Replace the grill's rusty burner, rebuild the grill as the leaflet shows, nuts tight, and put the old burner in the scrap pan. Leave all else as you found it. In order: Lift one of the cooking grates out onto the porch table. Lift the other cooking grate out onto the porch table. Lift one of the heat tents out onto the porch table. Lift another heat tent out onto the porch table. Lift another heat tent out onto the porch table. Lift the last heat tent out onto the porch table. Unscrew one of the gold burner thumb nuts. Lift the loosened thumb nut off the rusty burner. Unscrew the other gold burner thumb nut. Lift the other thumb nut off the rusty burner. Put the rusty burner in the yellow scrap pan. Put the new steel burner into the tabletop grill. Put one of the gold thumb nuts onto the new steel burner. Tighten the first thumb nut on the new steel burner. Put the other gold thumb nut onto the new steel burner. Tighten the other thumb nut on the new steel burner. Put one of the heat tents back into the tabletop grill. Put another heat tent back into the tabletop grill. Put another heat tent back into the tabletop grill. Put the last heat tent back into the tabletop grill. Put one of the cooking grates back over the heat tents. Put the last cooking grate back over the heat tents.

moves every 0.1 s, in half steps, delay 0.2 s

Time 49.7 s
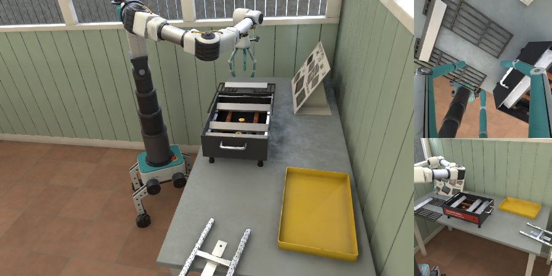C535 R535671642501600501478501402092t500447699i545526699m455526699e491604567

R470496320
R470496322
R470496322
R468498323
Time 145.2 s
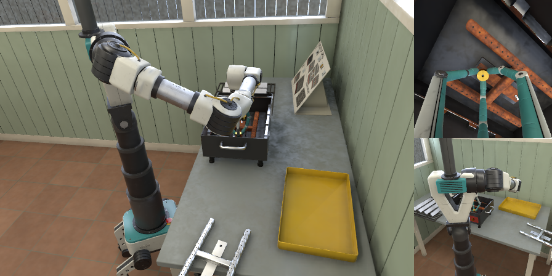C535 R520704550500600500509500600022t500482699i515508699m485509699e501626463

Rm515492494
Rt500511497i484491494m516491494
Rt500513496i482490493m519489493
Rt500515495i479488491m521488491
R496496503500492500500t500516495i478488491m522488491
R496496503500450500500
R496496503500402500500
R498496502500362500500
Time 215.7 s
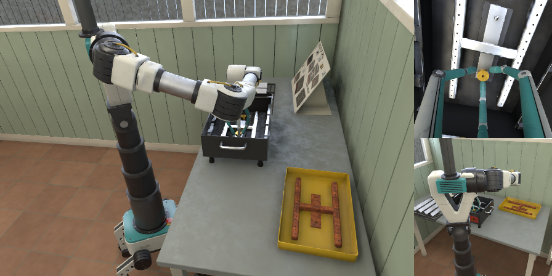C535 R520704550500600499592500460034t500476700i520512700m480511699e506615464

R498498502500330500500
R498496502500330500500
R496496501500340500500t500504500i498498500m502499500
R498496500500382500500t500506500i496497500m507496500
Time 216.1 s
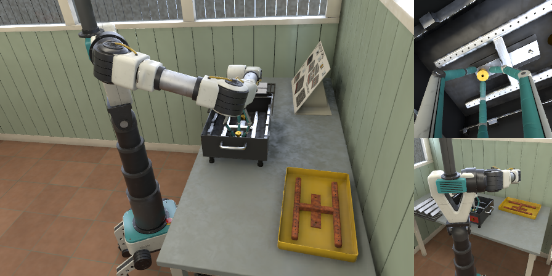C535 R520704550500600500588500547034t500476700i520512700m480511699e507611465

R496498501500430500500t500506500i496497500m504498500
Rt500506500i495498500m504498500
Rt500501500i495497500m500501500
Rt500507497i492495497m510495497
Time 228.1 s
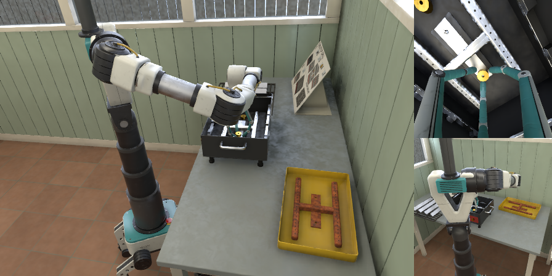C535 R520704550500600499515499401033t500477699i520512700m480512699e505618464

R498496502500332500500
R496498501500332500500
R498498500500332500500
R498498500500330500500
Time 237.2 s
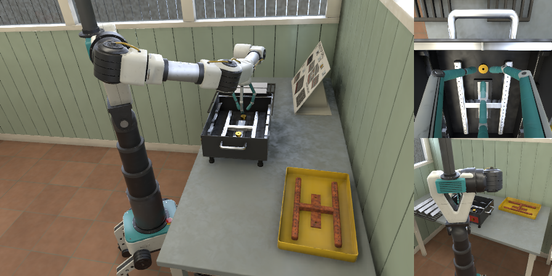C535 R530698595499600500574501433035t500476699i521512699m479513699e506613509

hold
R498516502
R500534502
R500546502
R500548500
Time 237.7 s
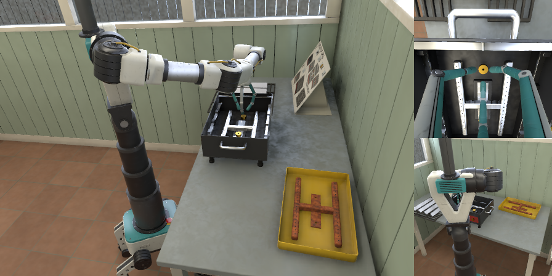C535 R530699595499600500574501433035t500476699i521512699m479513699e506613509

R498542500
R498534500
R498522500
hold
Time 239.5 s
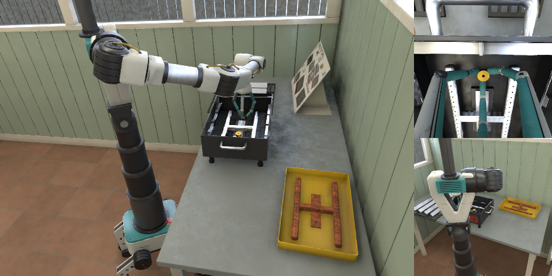C535 R530709595499600500574501433020t500484697i515509698m486508698e504618511

R496480503
R496462501500496500500
R495442497500472500500
R494432489500440500500
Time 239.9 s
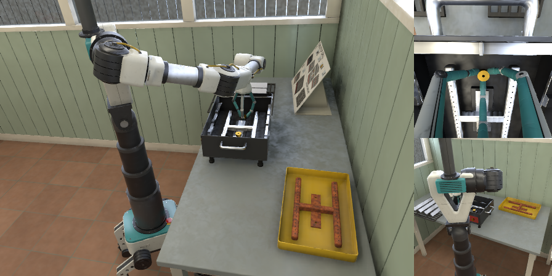C535 R530709595499600500574501433020t500484697i515509698m486508698e504618511

R494440477500402500500
R490454467500372500500
R486474458500352500500
R485488452500344500500
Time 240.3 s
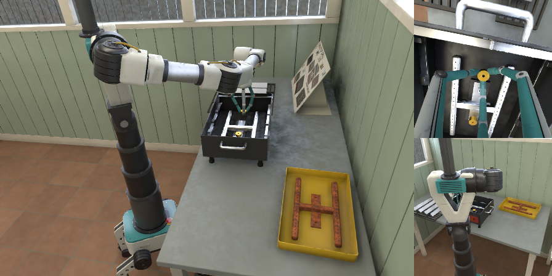C535 R530700593500600501588501453020t500484697i515509698m486508698e507613508

R485496448498342500500t500523492m532485485e509494448
R485500450498346500500
R486510456498370500500
R487520464500402500500
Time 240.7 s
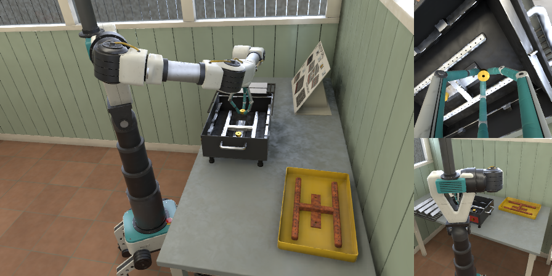C535 R528697586500600500595500530020t500484697i515509698m486508698e509610500

R490520477500440500500
hold
R495504497
hold
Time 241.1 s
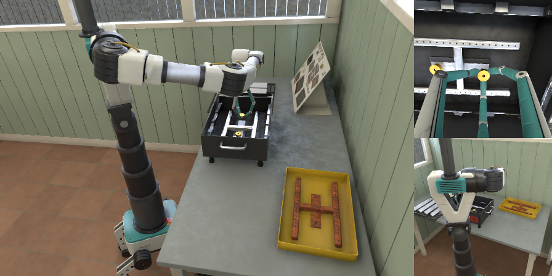C535 R527699580500600500562500579020t500484697i515509698m486509698e510610494

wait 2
R498498500
R496500499
R495502497
R495506497
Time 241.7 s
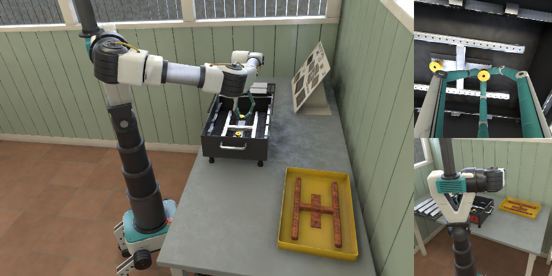C535 R526700579500600500557500582020t500484697i515509698m486509698e510611494

R498508498
R498510500
R498512502
R496512503
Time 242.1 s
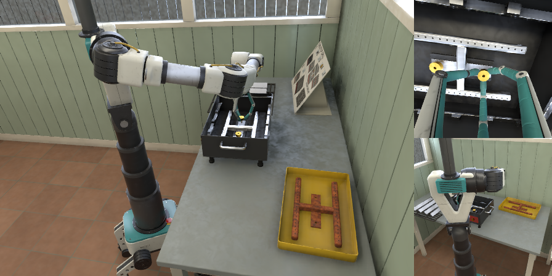C535 R526701579500600500557500582020t500484697i515509698m486509698e510611493

R496516503
R498498500t500522493i466481484m532486486
hold
hold
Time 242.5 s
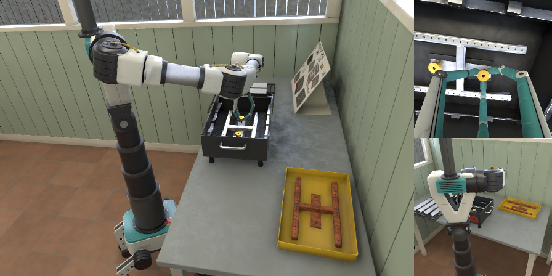C535 R526702579500600500558500582020t500484697i515508698m487508697e509612493

hold
hold
hold
R496500503t501532486i453475473m542478477
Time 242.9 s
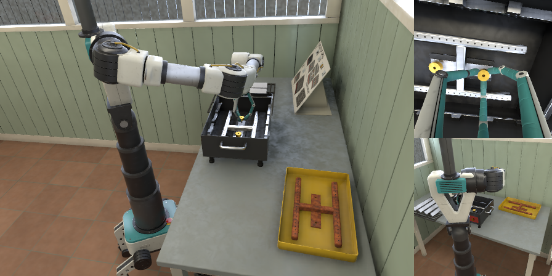C535 R526701579500600500557500582020t500484698i516509699m487509698e510611493

Rt501534485i451474470m545477475
R496502503i450473469m545477474
R498500500t501533485
R498498500t501533485i451473470m546477474
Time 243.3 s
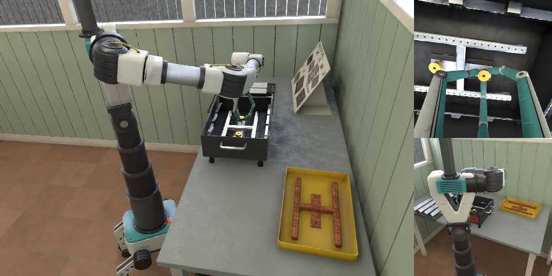C535 R526701579500600500557500582019t500485697i515509698m487509698e510611493

hold
R498496500
R496494503
R496496503
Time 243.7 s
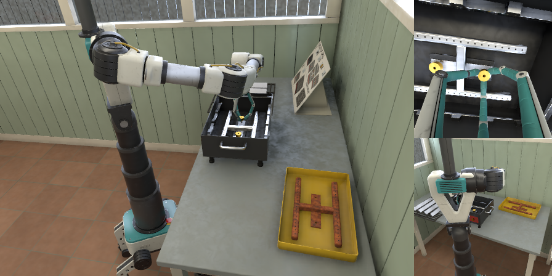C535 R526701579500600500557500582019t500486697i515510698m487509698e510611493

R496500501
R496502501
R498504500t501532486
R498504500
hold
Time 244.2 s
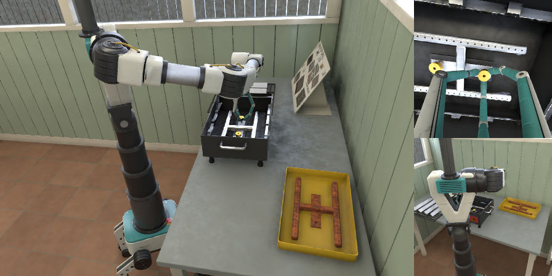C535 R526701579500600500557500582019t500486697i515510698m487509698e510611493

hold
R498504500
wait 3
R498502500t501532487
R498498502
hold
R498500500
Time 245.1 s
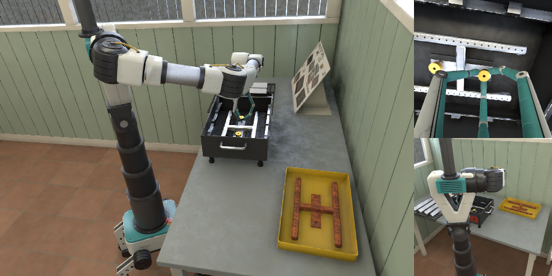C535 R526701579500600500557500582019t500486697i515510698m487509698e510611493

R498502500
Rt501531487i450473469m545477475
R498504500
R500502502
R502500502
hold
R502498500
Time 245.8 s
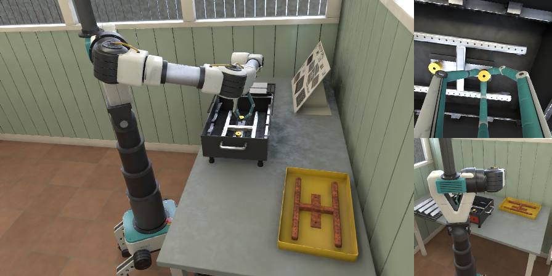C535 R526701579500600500557500582019t500486697i515510698m487509698e510611493

hold
hold
R498498500
R498500500t501531487m545478475
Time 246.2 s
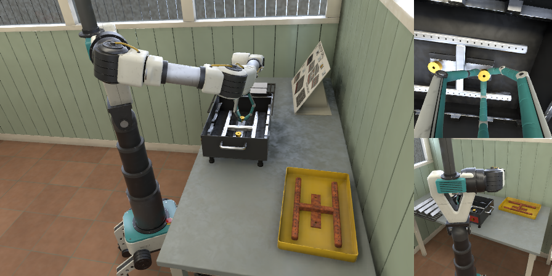C535 R527702579500600500557500582019t500486697i515510698m487509698e510611493

R498504500t501531487i450473468
R498504500t501530487
R498506500t501530487
Rt501530487
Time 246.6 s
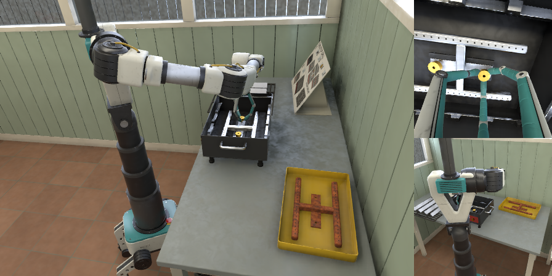C535 R527702579500600500557500582019t500486697i515510698m487509698e510611493

R498504500t501530488
R498504502t501530488
R498504502500500502500t501530488
R498504500t501530488
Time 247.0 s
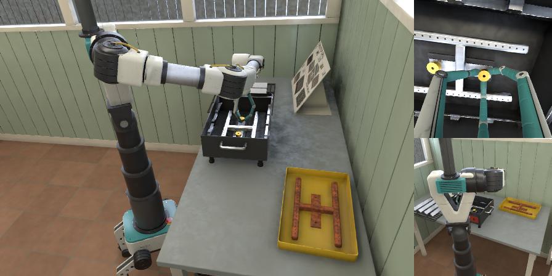C535 R527703579500600500557500582019t500486697i515510698m487509698e509612493

R498504500t501530488
R498504500t501530488
R498504500t501530487
R498506500500498500500t501530487
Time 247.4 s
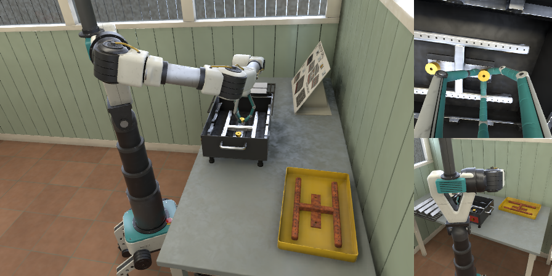C535 R526704579499600500557500582019t500485697i515510698m487509698e509613493

Rt501530488m545479476
R498506500500498502500t501530488
Rt501530488
R498504500500500502500t501530488
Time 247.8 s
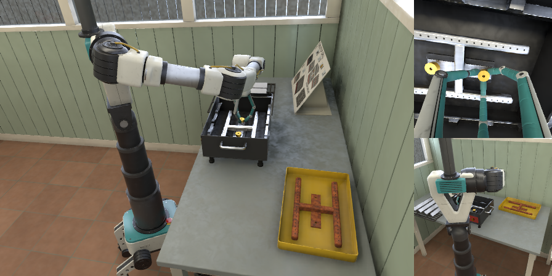C535 R526704579499600501557500582019t500485697i515510698m487509698e509613493

R498502500t501530488
Rt501530488i450473468
R496502501500500500500t501530488m545480476
Rt501530488
Rt501530488
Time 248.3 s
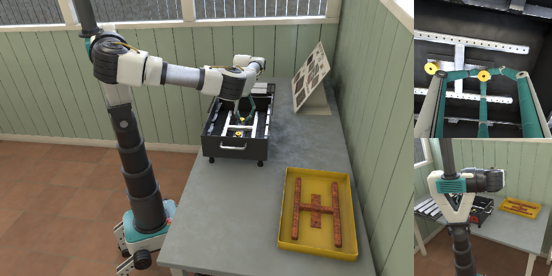C535 R526704579498600501557500582019t500485697i514510698m487509698e509613493

R498498500t501530488
Rt501530488
Rt501530488
Rt501530488
Rt501530488
R498498502500512500500t502527490i453474471m541482479
R498498502498554500500t502522493i458477476m536486484
R498498502498602500500t502518494i462480479m532488487
R498500502496638501500t502517495i464482482m529490489
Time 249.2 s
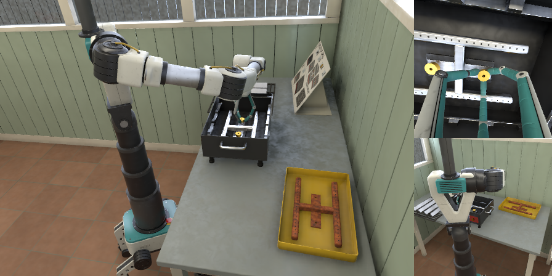C535 R527704579498600501559500581019t500485698i515509698m487509698e509613493

R498500500496656501500t501516495i466484483m527491490
R498500500496664501500t501515496i468485485m525492491
R498500500496666501500t501514495i469486485m524493491
R498500500496666501500t501514496i470486486m523493492
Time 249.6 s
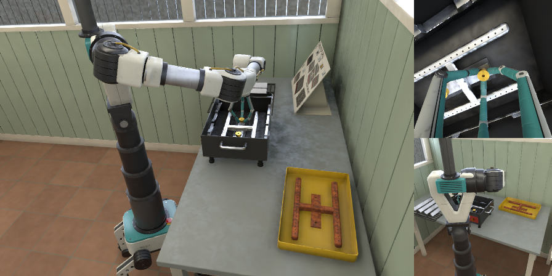C535 R526704579498600501597502525020t500483698i515508698m487509698e509614493

R498500502496666501500t501513496i470487486
R498500502498666500500t501513496i471488487m522493492
R498500500498668500500t501513496
R500500500498668500500t501513496e491526495
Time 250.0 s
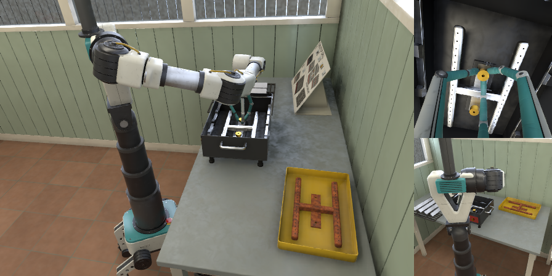C535 R526704579498600501581502441021t500483698i515508698m487509698e508617493

R500500500496668501500t501513496m522493492
R500500500496666501500t501513496
R500500500496666501500
R498500500496666499500
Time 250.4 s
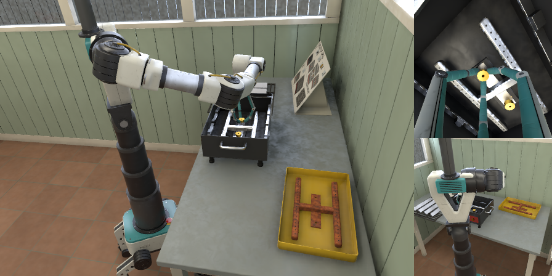C535 R526704579498600501505501400021t500483698i515508698m486509698e507620492

R498500498496668501500
R498500498496668501500
R498500498498668500500t501513496i473488488m522493492e484534501
R498500498498666498500t501513496
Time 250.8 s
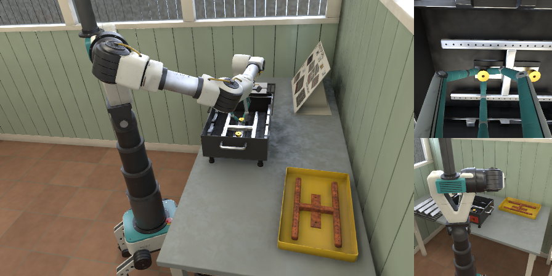C535 R526704579499600501434500425021t500483698i514509698m486509699e505623493

R496500499498666500500t501512496
R496500501498666500500t501512496
R496500501498668500500t501512496
R496500501498668500500t501512496
